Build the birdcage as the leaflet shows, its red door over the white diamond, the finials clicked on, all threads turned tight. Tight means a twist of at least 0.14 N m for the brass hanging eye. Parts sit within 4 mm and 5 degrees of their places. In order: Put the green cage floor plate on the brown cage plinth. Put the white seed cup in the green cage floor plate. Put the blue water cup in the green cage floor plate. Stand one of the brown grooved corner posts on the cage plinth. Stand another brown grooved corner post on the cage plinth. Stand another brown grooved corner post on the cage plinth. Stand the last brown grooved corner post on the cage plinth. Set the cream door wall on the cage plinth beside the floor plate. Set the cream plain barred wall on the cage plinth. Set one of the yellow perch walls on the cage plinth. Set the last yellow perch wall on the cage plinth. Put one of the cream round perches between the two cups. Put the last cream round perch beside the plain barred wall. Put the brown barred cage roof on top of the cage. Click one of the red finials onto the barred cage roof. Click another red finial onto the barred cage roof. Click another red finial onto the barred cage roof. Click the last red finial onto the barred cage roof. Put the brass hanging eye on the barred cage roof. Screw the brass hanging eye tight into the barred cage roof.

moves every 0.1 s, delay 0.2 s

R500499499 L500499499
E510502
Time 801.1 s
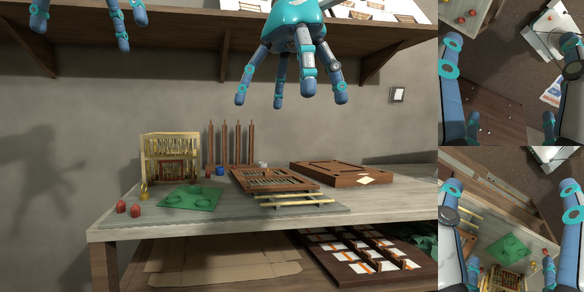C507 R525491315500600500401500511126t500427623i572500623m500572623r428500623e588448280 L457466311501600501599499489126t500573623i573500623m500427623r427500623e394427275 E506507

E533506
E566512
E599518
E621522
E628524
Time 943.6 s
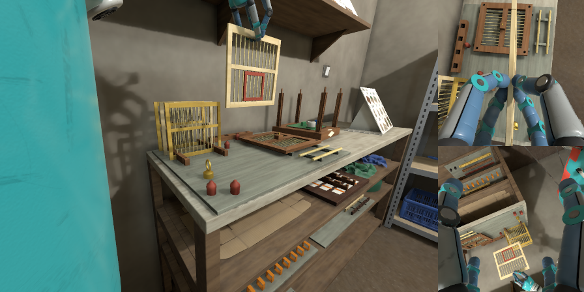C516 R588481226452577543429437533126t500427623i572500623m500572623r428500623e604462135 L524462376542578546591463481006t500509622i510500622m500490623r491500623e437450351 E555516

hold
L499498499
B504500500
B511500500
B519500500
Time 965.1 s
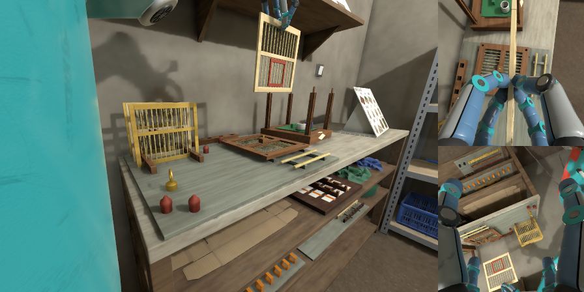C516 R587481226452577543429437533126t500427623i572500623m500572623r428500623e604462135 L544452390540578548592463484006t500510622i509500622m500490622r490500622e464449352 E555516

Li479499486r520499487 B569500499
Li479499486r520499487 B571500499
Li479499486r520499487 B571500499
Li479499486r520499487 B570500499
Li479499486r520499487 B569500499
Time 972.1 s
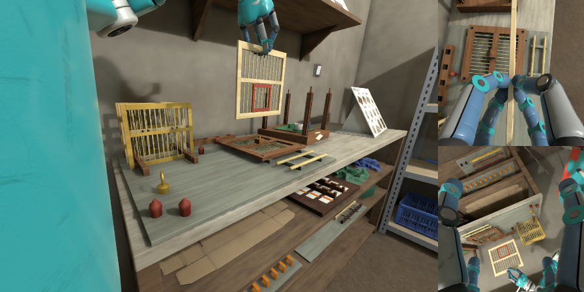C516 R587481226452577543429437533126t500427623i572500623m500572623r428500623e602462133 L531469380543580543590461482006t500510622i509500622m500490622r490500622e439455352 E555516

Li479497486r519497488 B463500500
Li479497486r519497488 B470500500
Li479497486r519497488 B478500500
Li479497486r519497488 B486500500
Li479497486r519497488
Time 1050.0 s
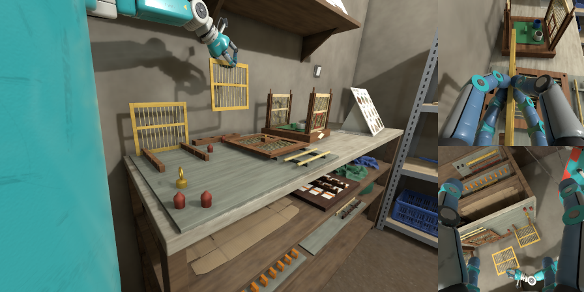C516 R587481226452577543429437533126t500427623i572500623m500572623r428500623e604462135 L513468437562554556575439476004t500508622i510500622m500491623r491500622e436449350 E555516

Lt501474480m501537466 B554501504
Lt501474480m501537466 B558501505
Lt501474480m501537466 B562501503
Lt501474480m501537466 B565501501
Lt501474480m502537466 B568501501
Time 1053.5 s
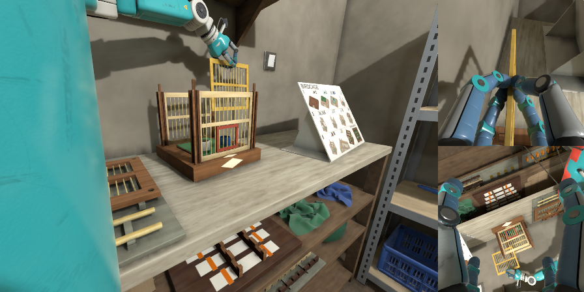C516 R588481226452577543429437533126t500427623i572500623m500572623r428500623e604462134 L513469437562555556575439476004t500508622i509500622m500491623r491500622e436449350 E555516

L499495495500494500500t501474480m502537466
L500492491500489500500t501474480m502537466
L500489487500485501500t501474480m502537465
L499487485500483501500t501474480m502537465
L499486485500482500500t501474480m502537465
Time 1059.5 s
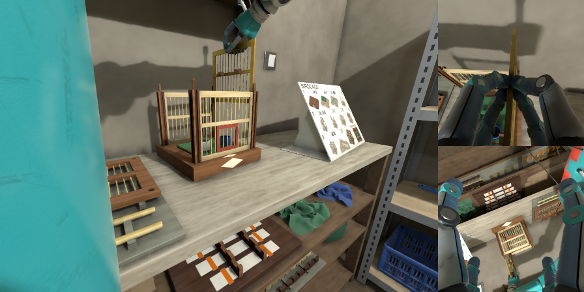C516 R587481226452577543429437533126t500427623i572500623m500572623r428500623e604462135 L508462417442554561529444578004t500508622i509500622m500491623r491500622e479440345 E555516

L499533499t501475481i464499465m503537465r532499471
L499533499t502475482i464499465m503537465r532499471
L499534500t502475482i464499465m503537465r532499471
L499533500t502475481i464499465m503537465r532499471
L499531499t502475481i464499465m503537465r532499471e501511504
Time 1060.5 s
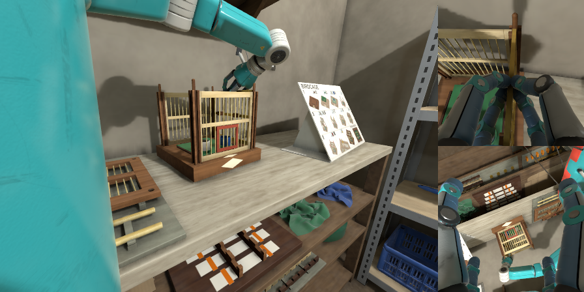C516 R587481226452577543429437533126t500427623i572500623m500572623r428500623e604462134 L508498417442554561529444578004t500508622i509500622m500491623r491500622e477453351 E555516

L499499499t502475482i464499465m503537466r532499472
Lt502475482i464499465m503537466r532499472
Lt501483489i473499479m502527480r523499483
L499499500t500496498i493500497m501507497r506500497
Lt500501500i501500500m500499500r499500500
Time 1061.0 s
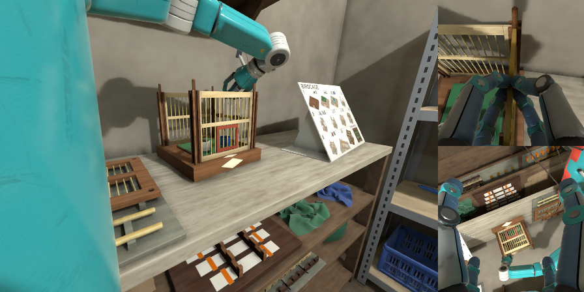C516 R587481226452577543429437533126t500427623i572500623m500572623r428500623e604462135 L508498417442554561529444578004t500508622i509500622m500491623r491500622e477454351 E555516

L499499500t500502500i502500500m500498500r498500500
Lt500503499i503500499m500497499r497500499
Lt500505499i505500499m500494499r495500499
Lt500509500i508500500m500491499r491500500
Li508500501r491500502
Lt500504501i504500501m500496501r495500502
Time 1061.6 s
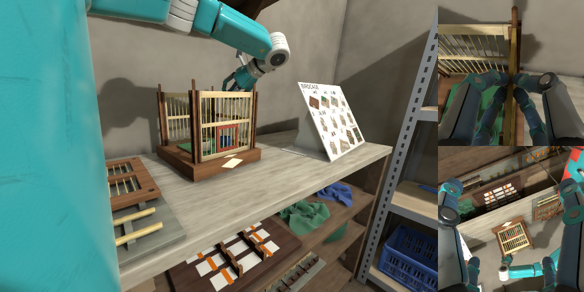C516 R587481226452577543429437533126t500427623i572500623m500572623r428500623e604462134 L508498417442554561529444578013t500513622i514500622m500487623r487500622e477454351 E555516

hold
L499495499
L499486499m500501500r501500500
L499479500
L499477500
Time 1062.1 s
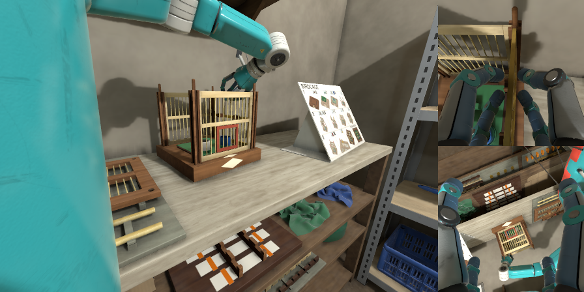C516 R587481226452577543429437533126t500427623i572500623m500572623r428500623e604462134 L508497417442554561529444578026t500520623i520500623m500480624r480500623e476453350 E555516

L499480500
L499489500
hold
hold
hold
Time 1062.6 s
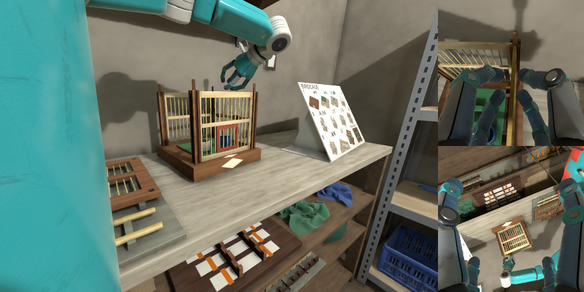C516 R587481226452577543429437533126t500427623i572500623m500572623r428500623e604462134 L508489417442554561529444578026t500520623i520500623m500480624r480500623e476450350 E555516

R499497499e501502501
R499494499e503507503
R499491499e503505504 L500499499e501496500
R499489499e503501504 Le501494500
R499486500e502498504 Le501493501
R499484500e502496505 Le501493501
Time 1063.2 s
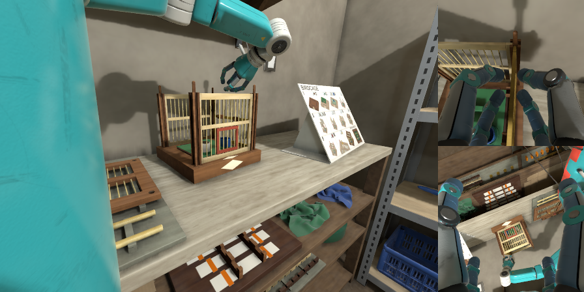C516 R587481226452577543429437533126t500427623i572500623m500572623r428500623e605466136 L508491417442554561529444578026t500520623i520500623m500480624r480500623e476451350 E555516

R499482499e502494504 L499500500e502491500
R500481499e501492504 Le502490500
R500479500e501490505 Le502490501
R499478500e501489505 Le502490501
R499478499e501488505 Le503490500
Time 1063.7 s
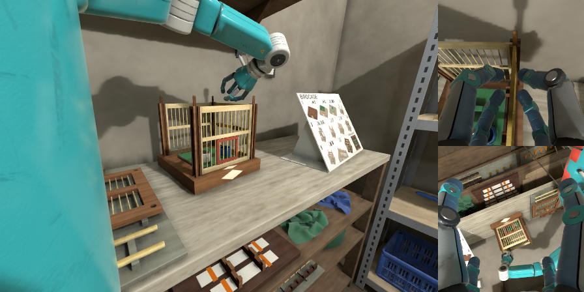C516 R588481226452577543430437533126t500427623i572500623m500572623r428500623e606471138 L508499417442554561529444578026t500520623i520500623m500480624r480500623e477455350 E555516

R499479499e501490505 Le503491500
R499478499e501489506 Le502491500
R499478500e501488506 Le503491500
R499480500e501489505 Le503492500
R499481500e501489505 L499498499e503492500
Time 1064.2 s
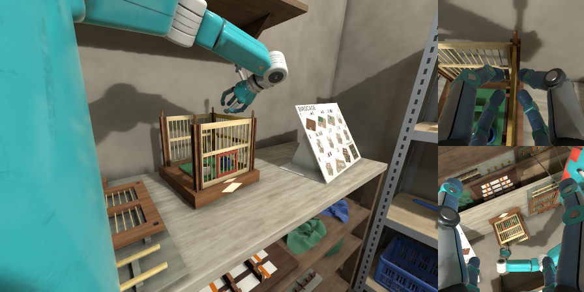C516 R588480226452577543430437533126t500427623i572500623m500572623r428500623e607476141 L509512417442554561529444578026t500520623i520500623m500480624r480500623e479461350 E555516

R499482499e501490505 Le503492500
R499484499e500492504 Le503493500
R499486500e500492503 Le503493500
R499489499e500495503
R499493499e500499503 L499498499
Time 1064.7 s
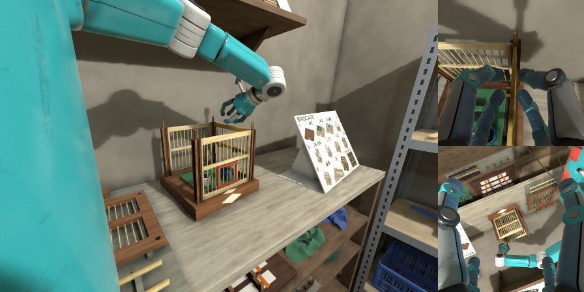C516 R588481226452576543430437533126t500427623i572500623m500572623r428500623e607480144 L509521417442554561529444578026t500520623i520500623m500480624r480500623e481466350 E555516

R499495500e501503505
hold
hold
hold
hold
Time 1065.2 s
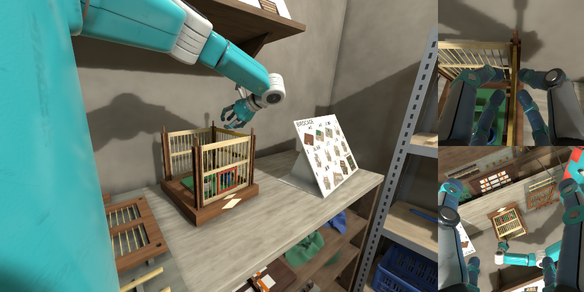C516 R588481226452576543430437533126t500427623i572500623m500572623r428500623e607483146 L509524417442554561529444578026t500520623i520500623m500480624r480500623e481468350 E555516

hold
L505493496500497498500
L510487493499494496500
L507484496498491494500
L499485500498488493500
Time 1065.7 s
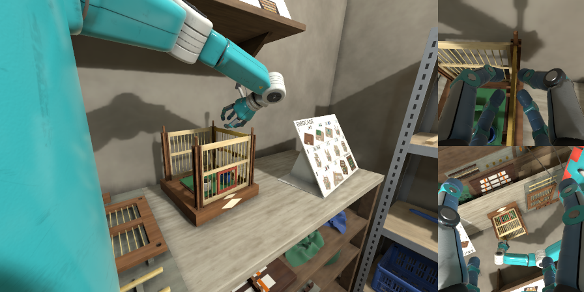C516 R588481226452576543430437533126t500427623i572500623m500572623r428500623e607483145 L509523416442555560527444578026t500520623i520500623m500480624r480500623e482468350 E555516

L493487504498486493500
L488488505498486493500
L482494502498486494500
L474500500499485495500
L467506499499486495500
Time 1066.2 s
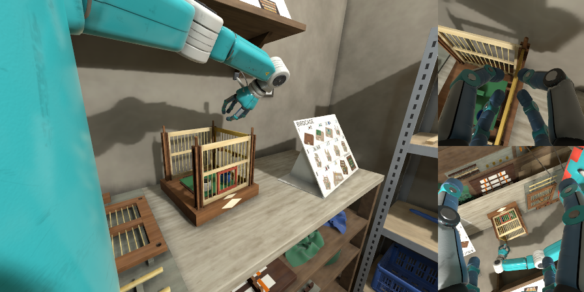C516 R588481226452576543430437533126t500427623i572500623m500572623r428500623e607483145 L508516416437566542499445584026t500520623i520500623m500480624r480500623e486469348 E555516

R499498499 L465509497499487496500
L469508496499489497500
L477506497499492498500
L488503498499496499500
L496500499
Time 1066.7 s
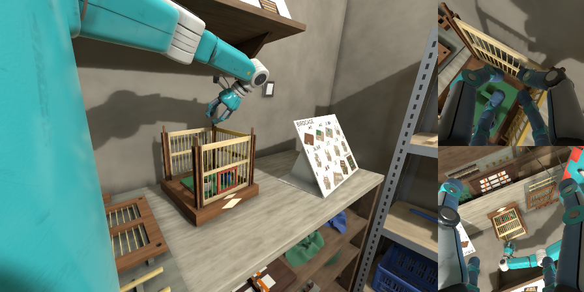C516 R588481226452576543430437533126t500427623i572500623m500572623r428500623e607483145 L491520415434571525475448582026t500520623i520500623m500480624r480500623e475468352 E555516

R499499500 L498498499
hold
hold
hold
L500499500
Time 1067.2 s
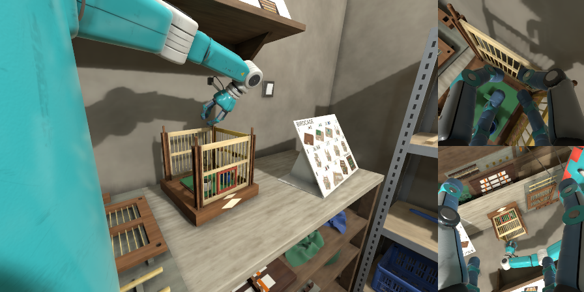C516 R588481226452576543430437533126t500427623i572500623m500572623r428500623e607483146 L489521415434571523473449582026t500520623i520500623m500480624r480500623e474468353 E555516

B498500499
B492500500
B484500501
B476500503
B468499505
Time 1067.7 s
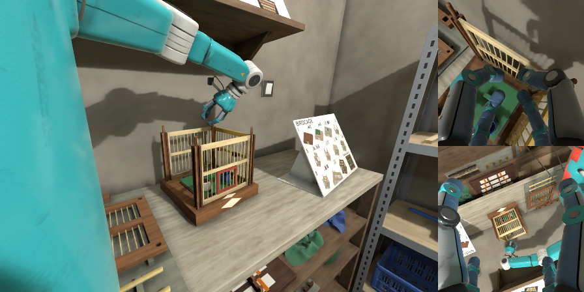C516 R588481226452576543430437533126t500427623i572500623m500572623r428500623e605483144 L489521415434571523473449582026t500520623i520500623m500480624r480500623e472468351 E555516

L498498499 B461499507
B454498507
B447498507
B441499505
B437499504
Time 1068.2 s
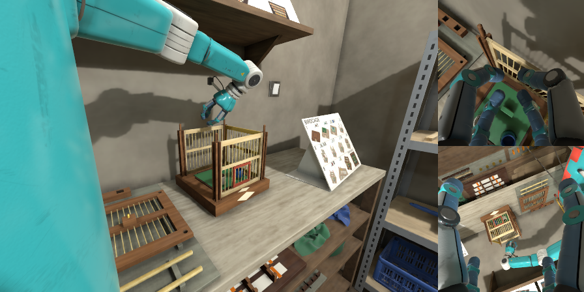C516 R588481226452576543430437533126t500427623i572500623m500572623r428500623e604483143 L489521415434571523473449582026t500520623i520500623m500480624r480500623e471468350 E555516

B434498504
B431498504
B430499502
B431499501
B431499501
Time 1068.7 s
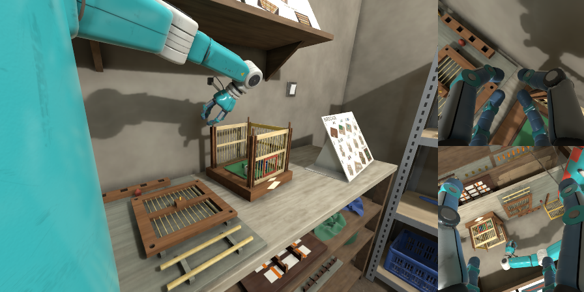C516 R588481226452576543430437533126t500427623i572500623m500572623r428500623e604483143 L489521415434571523473449582026t500520623i520500623m500480624r480500623e471468350 E555516

B433499501
B436499501
B440499500
B445499500
B451500500
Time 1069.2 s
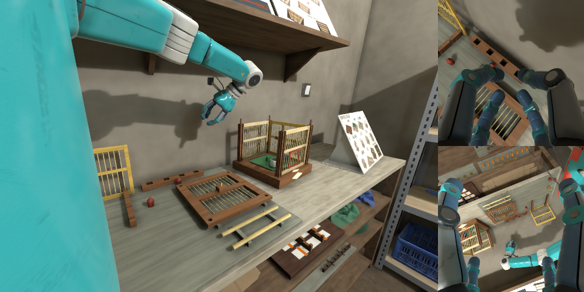C516 R588481226452576543430437533126t500427623i572500623m500572623r428500623e605483144 L489521415434571523473449582026t500520623i520500623m500480624r480500623e472468351 E555516

B458500500
B465500500
B473500500
B481500500
B490500500
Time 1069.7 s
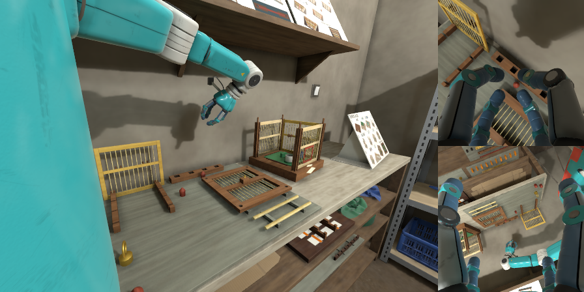C516 R588481226452576543430437533126t500427623i572500623m500572623r428500623e608483146 L489521415434571523473449582026t500520623i520500623m500480624r480500623e474468353 E555516

hold
hold
hold
hold
L487500502500495499500
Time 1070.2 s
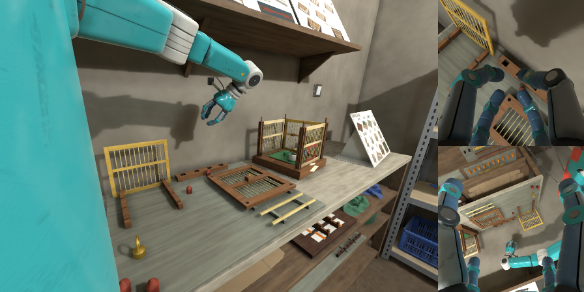C516 R588481226452576543430437533126t500427623i572500623m500572623r428500623e607483145 L489521415434571523473449582026t500520623i520500623m500480624r480500623e474468352 E555516

L475502506499490499500
L463504507498486499500
L455504505498483499500
L450505500499482500500
L449507495499482501500
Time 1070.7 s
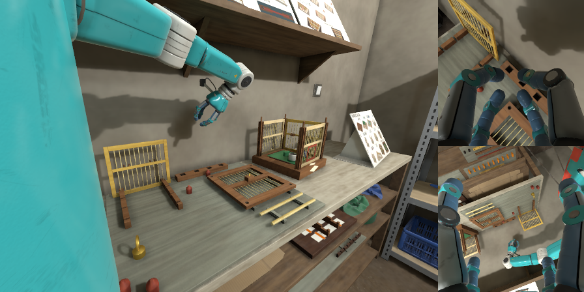C516 R588481226452576543430437533126t500427623i572500623m500572623r428500623e607483145 L477523417432573510459451577026t500520623i520500623m500480624r480500623e471472354 E555516

L449508488499483503500
L450509483499483504500
L452509479499483505500
L452509478500483505500
L453509478499484505500
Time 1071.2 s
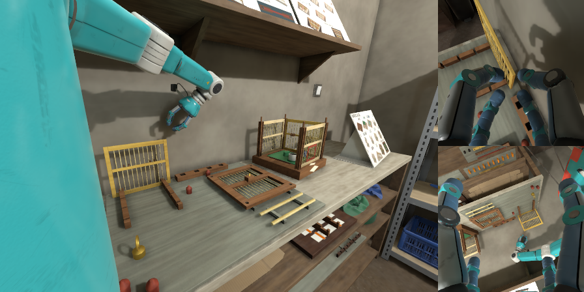C516 R588481226452576543430437533126t500427623i572500623m500572623r428500623e607483146 L453527412430570488440450562026t500520623i520500623m500480624r480500623e458473356 E555516

L456509479499485505500
L464507483499487504500
L473505487499490503500
L485502493500495502500
hold
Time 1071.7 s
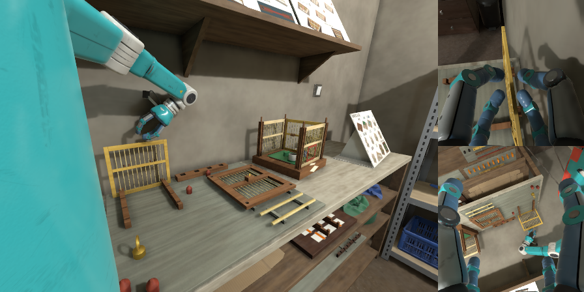C516 R588481226452576543430437533126t500427623i572500623m500572623r428500623e607483146 L428533401430563466429444543026t500520623i520500623m500480624r480500623e440473355 E555516

hold
hold
L499507500
L499515500500499500500
L499519500
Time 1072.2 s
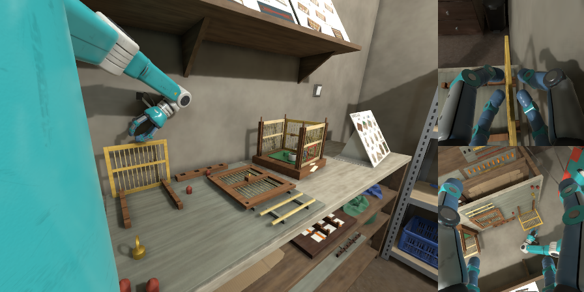C516 R588481226452576543430437533126t500427623i572500623m500572623r428500623e607483146 L425534399430562464428443541026t500520623i520500623m500480624r480500623e440474355 E555516

L500518500
L499510500500500501500
L499502500
hold
hold
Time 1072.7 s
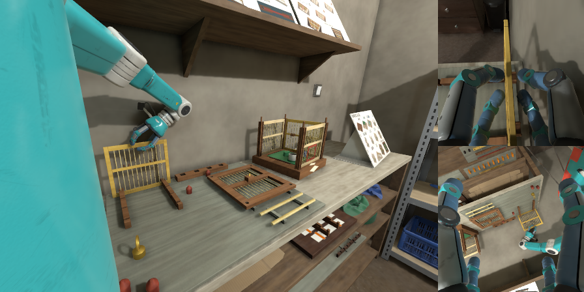C516 R588481226452576543430437533126t500427623i572500623m500572623r428500623e607483146 L425542400430561463429443540026t500520623i520500623m500480624r480500623e443480356 E555516

hold
hold
hold
L499498500
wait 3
Lt500495500i495500500m500506500r505500500
hold
Lt500495500i495500500m500506500r506500500
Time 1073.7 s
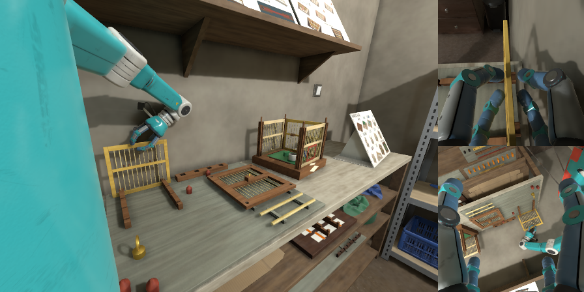C516 R588481226452576543430437533126t500427623i572500623m500572623r428500623e607483146 L425541400430561463429443540026t500520623i520500623m500481624r481500623e443480356 E555516

Lt500495500i495500500m500506500r506500500
Lt500495500i495500500m500506500r506500500
Lt500495500i495500500m500506500r506500500
Lt500500499i494500500m500501499r502500500
Lt500496498i495500497m500507496r506500497
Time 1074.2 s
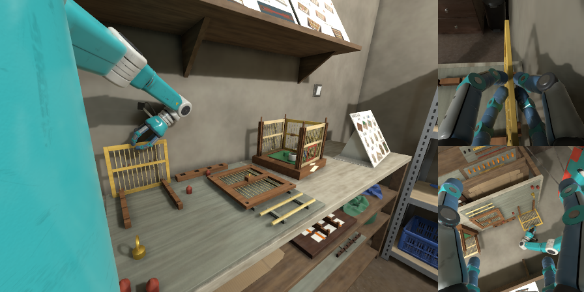C516 R588481226452576543430437533126t500427623i572500623m500572623r428500623e607483146 L425541400430561463429443540011t500512624i513500624m500488625r488500624e443480356 E555516

Lt500490494i487500492m500516490r515500491
Lt500484491i480500486m500523485r522500485
L500494499t500484491i479500486m500524485r524500484
L500485499r523500485
L499479500
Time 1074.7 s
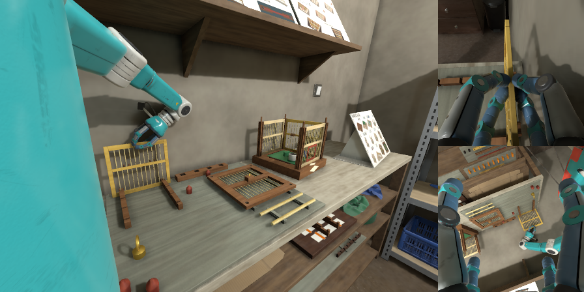C516 R588481226452576543430437533126t500427623i572500623m500572623r428500623e607483146 L425541400430561463429443540006t500510623i510500623m500490623r490500623e442479356 E555516

L499478500
L506483501500503500500
L517489505500507500500
L530493509500511500500
L539494512500515500500
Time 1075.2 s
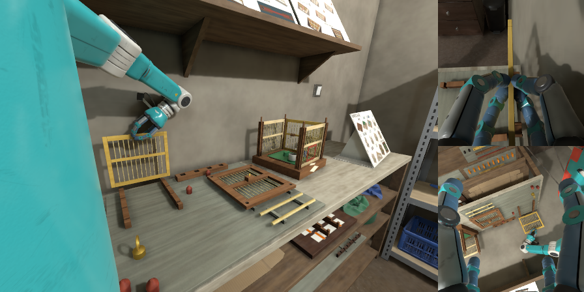C516 R588481226452576543430437533126t500427623i572500623m500572623r428500623e607483146 L427532400429561466430443542006t500510623i510500623m500490623r491500623e442474355 E555516

L544494513500517500500
L545493513500517500500
L545491513500517500500
L545490511500517500500
L545489509500517499500
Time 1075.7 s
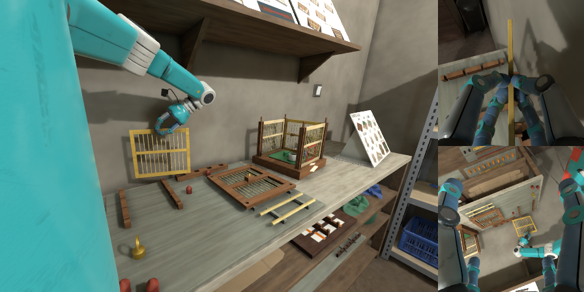C516 R588481226452576543430437533126t500427623i572500623m500572623r428500623e607483146 L447530407422561485443443559006t500510623i510500623m500490623r491500623e453474356 E555516

L544487508500517499500
L544485507501517500500e526492495
L544483506501518500500e525490495
L544482504500518500500
L543481503500517500500
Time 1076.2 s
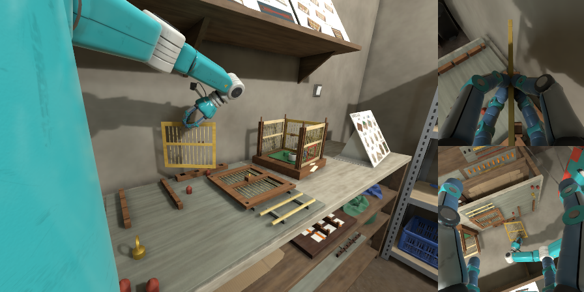C516 R588481226452577543430437533126t500427623i572500623m500572623r428500623e607483146 L475523413422562513467443575006t500510622i510500622m500490623r491500623e470470354 E555516

L542480504501517500500
L539479505501516500500
L533480504500514500500
L524483503500511500500
L515488502500508499500
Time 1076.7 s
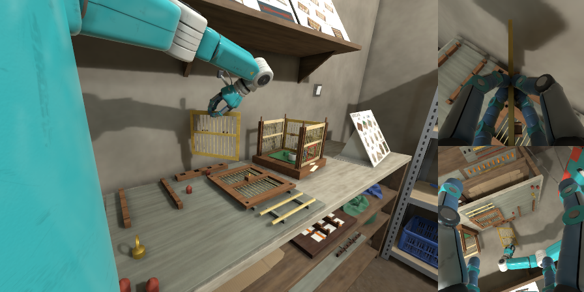C516 R588481226452576543430437533126t500427623i572500623m500572623r428500623e607483146 L496514416429561535491442581006t500510622i510500622m500490623r491500623e480467350 E555516

hold
L500498500
hold
hold
hold
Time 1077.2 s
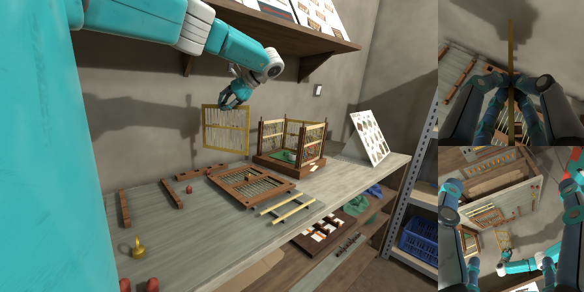C516 R588481226452576543430437533126t500427623i572500623m500572623r428500623e607483146 L504509417434562543500443582006t500510622i510500622m500490623r491500623e483465349 E555516

Le503494498
Le505490496
hold
Le506493496
hold
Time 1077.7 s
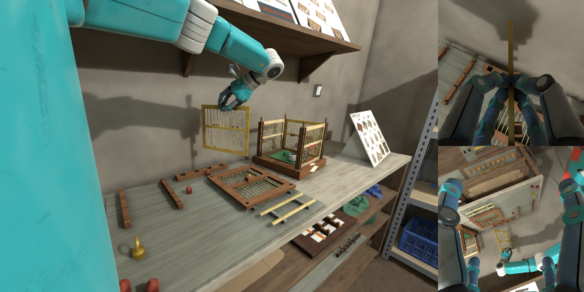C516 R588481226452576543430437533126t500427623i572500623m500572623r428500623e607483146 L504509418434562543500443582006t500510622i510500622m500490623r491500623e485463348 E555516

hold
L498498499e502497499
hold
hold
hold
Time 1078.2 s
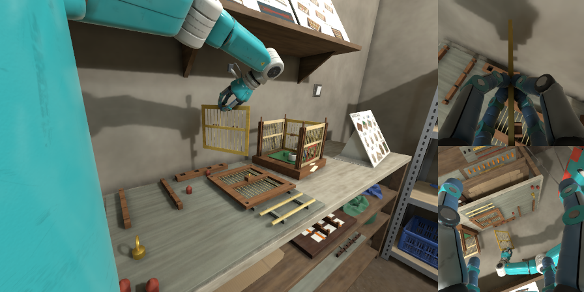C516 R588481226452576543430437533126t500427623i572500623m500572623r428500623e607483146 L503509418434562543500443582006t500510622i510500622m500490623r491500623e486460346 E555516

hold
B505500500
B516500499
B529500497
B541500495
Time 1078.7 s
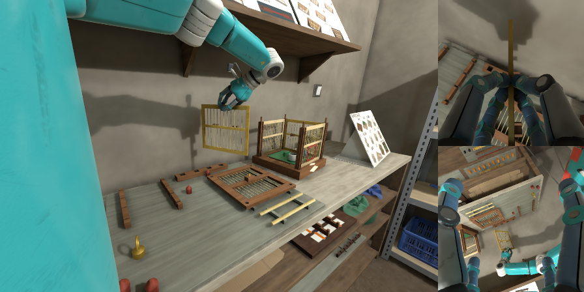C515 R588481226452577543430437533126t500427623i572500623m500572623r428500623e608483146 L504509417434562543500443582006t500510622i510500622m500490623r491500623e487460347 E555516

B551500493
B557499493
B560499493
B560499496
B556498497
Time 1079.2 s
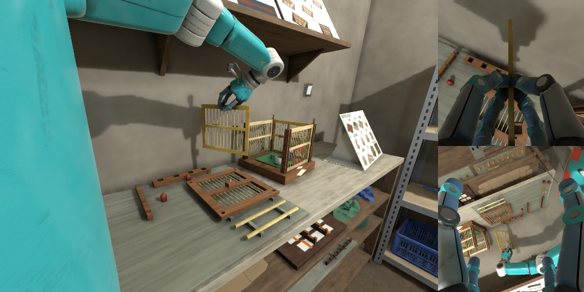C516 R588481226452577543430437533126t500427623i572500623m500572623r428500623e610483147 L504509417434562543500443582006t500510622i510500622m500490623r491500623e489460348 E555516

B550498498
B540498502
B527498505
B513498505
hold
